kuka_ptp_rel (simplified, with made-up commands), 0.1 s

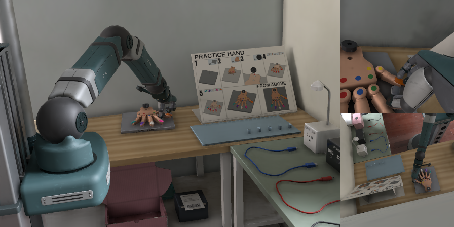R joints -60 61 70 3 26, 409 672 26, -13 30 -94, 76 64 10, 9, tips 16 30 106, 17 66 108, 6 43 74. Torso joints 568. Base. Camera 167 -940 591, 15 93 -32, 98 -18 -6

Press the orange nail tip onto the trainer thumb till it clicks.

PTP_REL {A1 0.14, A2 -0.44, A3 0.09, A4 0.36, A5 -0.08}
GRIP(15.3)
